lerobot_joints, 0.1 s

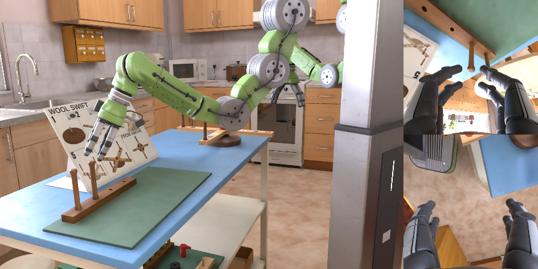R joints 11 -26 85 59 109 163 83, 454 -263 979, 1 3 -100, 97 23 2, 126, tips 18 -74 147, 18 74 147, -18 74 147, -18 -74 147. L joints 70 18 15 91 141 117 51, 275 733 966, 17 46 -87, -94 34 0, 32, tips 18 24 147, 18 -24 146, -18 -24 147, -18 23 147. Torso joints 737. Base. Camera -626 1009 1209, 80 -56 -22, -58 -81 -3
{"right_j1.pos": 11.3, "right_j2.pos": -25.6, "right_j3.pos": 85.1, "right_j4.pos": 58.8, "right_j5.pos": 108.8, "right_j6.pos": 162.9, "right_j7.pos": 82.9, "right_grip.pos": 100, "right_thumb_x.pos": 18.4, "right_thumb_y.pos": -73.8, "right_thumb_z.pos": 146.7, "right_index_x.pos": 18.4, "right_index_y.pos": 73.6, "right_index_z.pos": 146.7, "right_middle_x.pos": -18.4, "right_middle_y.pos": 73.6, "right_middle_z.pos": 146.7, "right_ring_x.pos": -18.4, "right_ring_y.pos": -73.6, "right_ring_z.pos": 146.7, "left_j1.pos": 70.0, "left_j2.pos": 17.8, "left_j3.pos": 15.5, "left_j4.pos": 91.4, "left_j5.pos": 140.7, "left_j6.pos": 117.1, "left_j7.pos": 50.9, "left_grip.pos": 25, "left_thumb_x.pos": 18.3, "left_thumb_y.pos": 23.8, "left_thumb_z.pos": 146.8, "left_index_x.pos": 18.4, "left_index_y.pos": -23.7, "left_index_z.pos": 146.2, "left_middle_x.pos": -18.4, "left_middle_y.pos": -23.5, "left_middle_z.pos": 146.6, "left_ring_x.pos": -18.4, "left_ring_y.pos": 23.0, "left_ring_z.pos": 146.9, "t1.pos": 736.9, "forward.pos": 0.0, "left.pos": 0.0, "turn_left.pos": 0.0}

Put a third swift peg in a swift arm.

{"right_j1.pos": 11.3, "right_j2.pos": -25.5, "right_j3.pos": 84.9, "right_j4.pos": 58.8, "right_j5.pos": 108.8, "right_j6.pos": 162.8, "right_j7.pos": 82.9, "right_grip.pos": 100, "right_thumb_x.pos": 18.4, "right_thumb_y.pos": -73.8, "right_thumb_z.pos": 146.7, "right_index_x.pos": 18.4, "right_index_y.pos": 73.6, "right_index_z.pos": 146.7, "right_middle_x.pos": -18.4, "right_middle_y.pos": 73.6, "right_middle_z.pos": 146.7, "right_ring_x.pos": -18.4, "right_ring_y.pos": -73.6, "right_ring_z.pos": 146.7, "left_j1.pos": 70.0, "left_j2.pos": 19.6, "left_j3.pos": 12.2, "left_j4.pos": 87.9, "left_j5.pos": 144.5, "left_j6.pos": 109.9, "left_j7.pos": 54.8, "left_grip.pos": 25, "left_thumb_x.pos": 18.3, "left_thumb_y.pos": 23.7, "left_thumb_z.pos": 146.8, "left_index_x.pos": 18.4, "left_index_y.pos": -24.2, "left_index_z.pos": 146.8, "left_middle_x.pos": -18.4, "left_middle_y.pos": -23.1, "left_middle_z.pos": 146.6, "left_ring_x.pos": -18.4, "left_ring_y.pos": 23.1, "left_ring_z.pos": 146.8, "t1.pos": 737.6, "forward.pos": 0.1, "left.pos": -0.1, "turn_left.pos": 0.0}
